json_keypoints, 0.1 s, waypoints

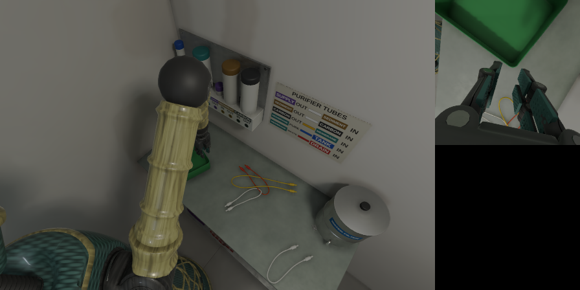R 648 -342 217, 4 5 -100, 73 -69 0, 30. Base. Camera 18 -454 1174, 57 3 -82, -5 -100 -7
{"arm": {"points": [642.4, -347.8, 336.6, 629.5, -324.9, 216.8, 666.1, -359.5, 216.9]}, "base": [0.0, 0.0, 0.000]}

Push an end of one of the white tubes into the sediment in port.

{"arm": {"points": [590.0, -384.7, 301.2, 569.6, -367.7, 181.5, 614.9, -389.7, 181.2]}}
